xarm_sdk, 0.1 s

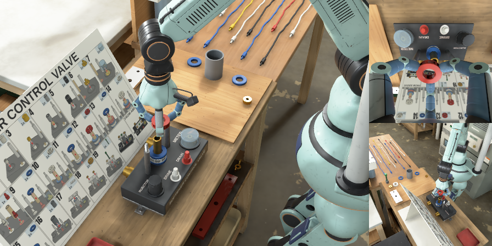R 400 276 173, -1 0 -100, 51 86 0, 40, tips 0 -31 133, 23 13 132, -23 13 132. Base. Camera -49 1047 1067, 31 -63 -71, -89 -45 1
arm.set_servo_cartesian([400.4, 275.6, 172.5, -179.9, -0.4, 149.5])
arm.set_gripper_position(237)
arm.move_thumb(0.0, -30.8, 132.8)
arm.move_index(23.0, 13.0, 131.8)
arm.move_middle(-22.8, 13.0, 132.0)
base.move(0.0, 0.0, 0.0)

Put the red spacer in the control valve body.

arm.set_servo_cartesian([404.1, 285.1, 151.2, -180.4, -0.4, 149.6])
arm.set_gripper_position(149)
arm.move_thumb(0.0, -25.6, 130.7)
arm.move_index(15.4, 9.0, 127.9)
arm.move_middle(-15.3, 9.0, 128.2)
